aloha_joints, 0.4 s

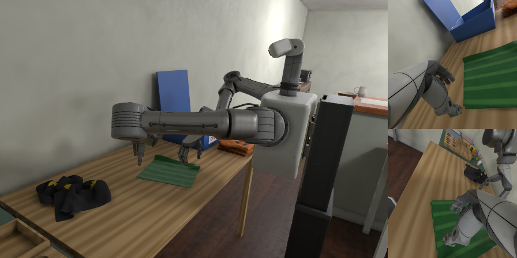R joints 88 53 -108 136 44 -42 57, 454 -40 884, -7 -14 -99, 42 89 -16, 65, tips 12 10 134, 25 92 136, 7 91 135, -11 92 131. L joints 78 57 -96 109 57 -25 38, 663 106 885, 4 -8 -100, -63 77 -9, 66, tips 12 -10 134, 24 -91 136, 6 -92 135, -11 -92 131. Torso joints 699. Base. Camera -95 1010 1426, 44 -84 -31, -87 -49 7
[1.362, 1.001, -1.681, 1.895, 0.988, -0.436, 0.662, 0.63, 0.012, -0.010, 0.134, 0.024, -0.091, 0.136, 0.006, -0.092, 0.135, -0.011, -0.092, 0.131, 1.536, 0.917, -1.881, 2.380, 0.767, -0.740, 0.986, 0.63, 0.012, 0.010, 0.134, 0.025, 0.092, 0.136, 0.007, 0.091, 0.135, -0.011, 0.092, 0.131, 0.699, 0.000, 0.000, 0.000]

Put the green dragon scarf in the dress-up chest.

[1.327, 1.042, -1.605, 2.006, 0.855, -0.673, 0.937, 0.63, 0.012, -0.010, 0.134, 0.024, -0.092, 0.136, 0.006, -0.091, 0.135, -0.011, -0.092, 0.131, 1.536, 1.042, -1.865, 2.377, 0.797, -0.761, 1.055, 0.63, 0.012, 0.011, 0.134, 0.025, 0.092, 0.136, 0.007, 0.091, 0.135, -0.011, 0.091, 0.131, 0.699, 0.000, 0.000, 0.000]
